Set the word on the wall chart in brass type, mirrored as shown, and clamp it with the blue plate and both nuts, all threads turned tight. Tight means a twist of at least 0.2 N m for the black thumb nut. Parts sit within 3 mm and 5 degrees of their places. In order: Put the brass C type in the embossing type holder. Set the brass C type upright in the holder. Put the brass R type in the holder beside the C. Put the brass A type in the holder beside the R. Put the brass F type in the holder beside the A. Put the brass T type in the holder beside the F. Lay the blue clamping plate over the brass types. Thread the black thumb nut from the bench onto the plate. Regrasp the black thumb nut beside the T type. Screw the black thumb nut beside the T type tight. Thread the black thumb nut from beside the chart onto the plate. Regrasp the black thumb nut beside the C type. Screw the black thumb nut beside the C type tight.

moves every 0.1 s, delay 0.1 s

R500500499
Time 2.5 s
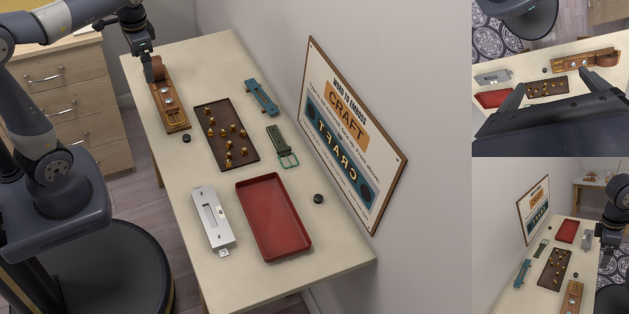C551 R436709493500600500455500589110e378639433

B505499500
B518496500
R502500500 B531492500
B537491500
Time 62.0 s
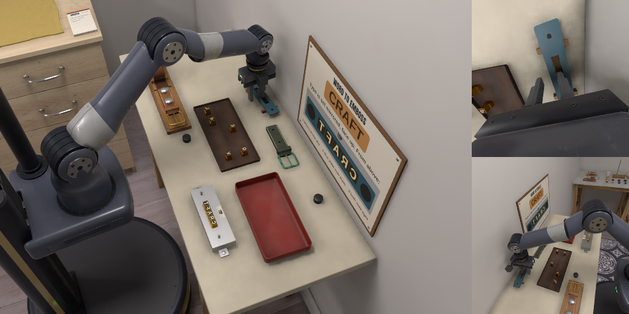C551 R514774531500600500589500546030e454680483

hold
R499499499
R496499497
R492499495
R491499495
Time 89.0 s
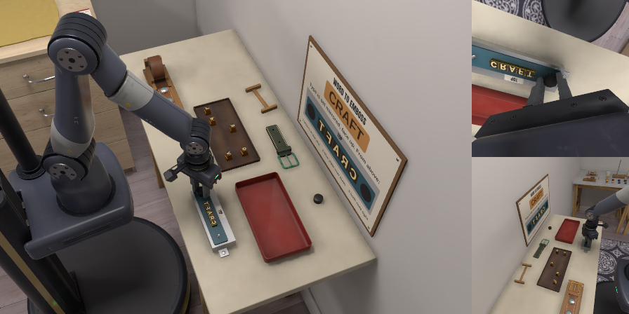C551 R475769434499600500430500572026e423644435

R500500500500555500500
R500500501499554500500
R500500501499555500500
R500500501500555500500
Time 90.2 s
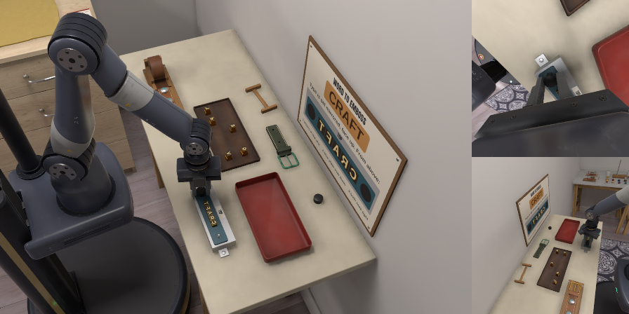C551 R475769434499600500600501498026e423644435

R500500501500555499500
R500500501500555500500
R500500501500553500500
R501500501500543500500
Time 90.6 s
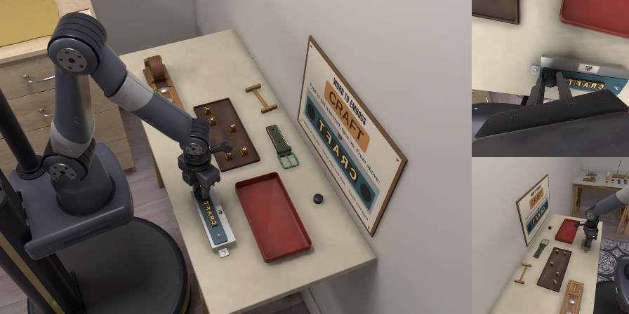C551 R475769434499600500559500419026e423644435

R501500501500532500500
R501500501500517499500
R501500501500506499500
hold
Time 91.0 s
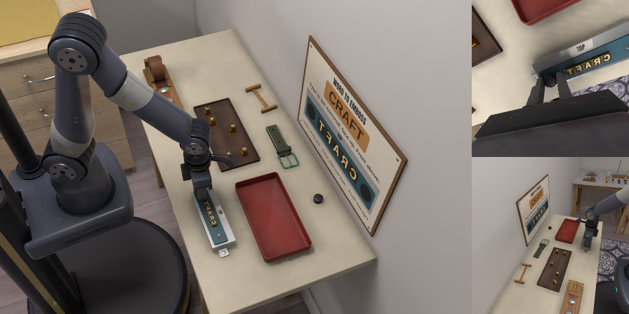C551 R475769434500600500523500403026e423644435

hold
R500500500500500500500
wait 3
R500500501500500500510
R501500501500499500506
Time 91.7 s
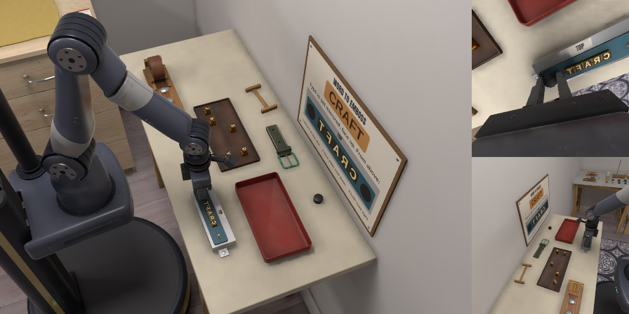C551 R475769434500600500522500403026e423644435

R500500500500489500500
R500500500500475500500
R500500500500460500500
R500500500500450500500
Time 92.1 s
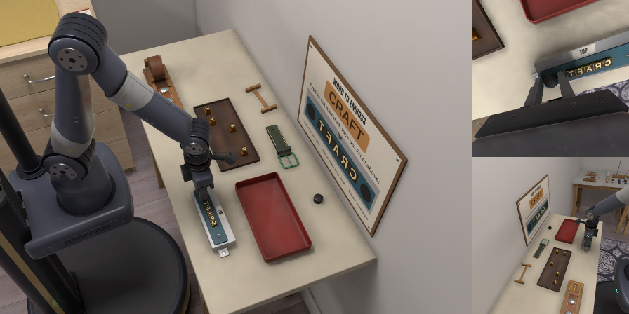C551 R475769434500600500539500408032e423644435

R499499499500446500500
R499499499500445500500
R500500500500445500500
R500500500501446500500
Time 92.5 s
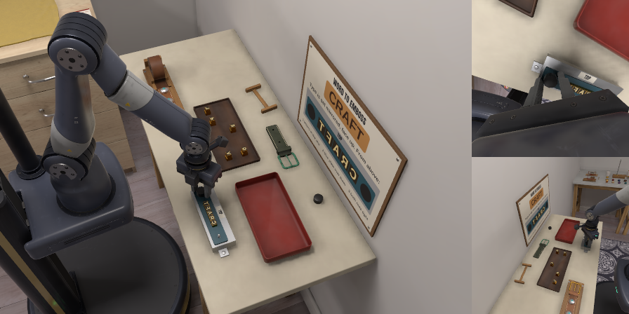C551 R475769434500600500596500472032e423644436

R500500500501445500500
R500500500500445500500
R500500500500445500500
R500499500500445500500
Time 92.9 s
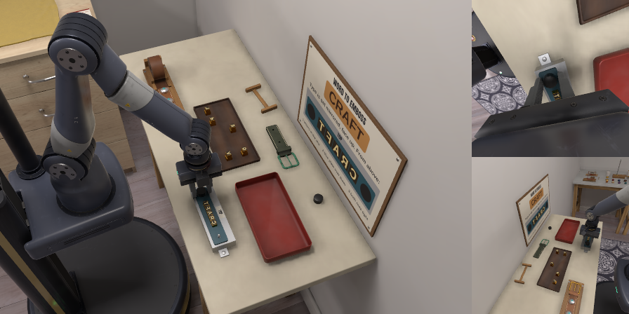C551 R475769434500600500586500551032e423644435

R500499499500445500500
R499500500500445500500
R499500500500445500500
R500500500500445500500
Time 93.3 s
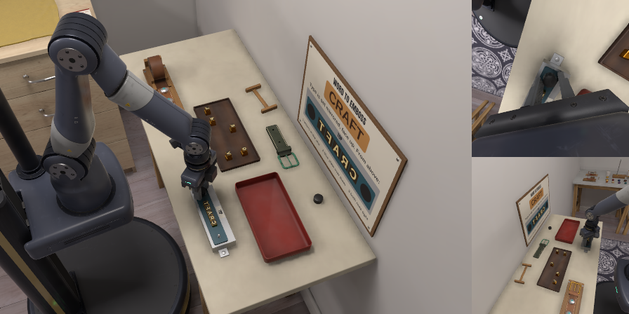C551 R475769434500600500531500595032e423644435

R500500499500445500500
R500500499500445500500
R500499500500445500500
R500499500500445500500
